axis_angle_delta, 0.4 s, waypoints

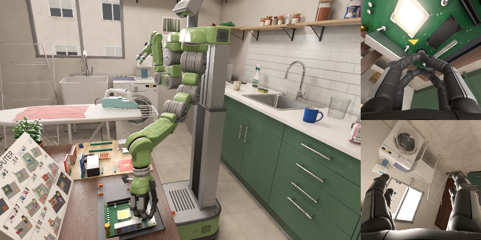R 218 -635 1253, 24 -75 -62, 74 56 -38, 126, tips 18 -74 147, 18 74 147, -18 74 147, -18 -74 147. L 398 663 798, -4 25 -97, -72 -68 -14, 0, tips 18 4 145, 18 -6 146, -18 -5 146, -18 5 145. Base. Camera 475 1273 1381, -28 -90 -34, -96 28 4

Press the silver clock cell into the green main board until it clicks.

right position: 0.3 0.4 0.2; rotation: -0.74 0.67 0.05 0.2; thumb: 0.0 0.0 0.0; index: 0.0 0.0 0.0; middle: 0.0 0.0 0.0; ring: 0.0 0.0 0.0
left position: -0.1 0.1 -0.1; rotation: -0.10 0.93 0.35 0.8; thumb: 0.0 -1.5 -0.8; index: 0.0 2.5 -1.4; middle: 0.0 2.3 -1.4; ring: 0.0 -2.3 -1.3
base: 0.0 0.0 0.0
